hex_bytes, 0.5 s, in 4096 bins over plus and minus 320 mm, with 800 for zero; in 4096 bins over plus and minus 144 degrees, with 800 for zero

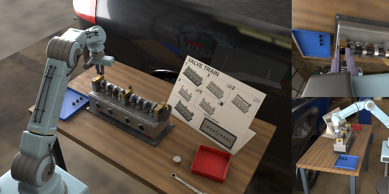R -232 834 1194, 0 100 0, 97 0 -25, 12. Base. Camera 1030, 0 64 77, 100 0 0

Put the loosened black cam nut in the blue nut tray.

7DD8127FF8018024BBFFF800800800
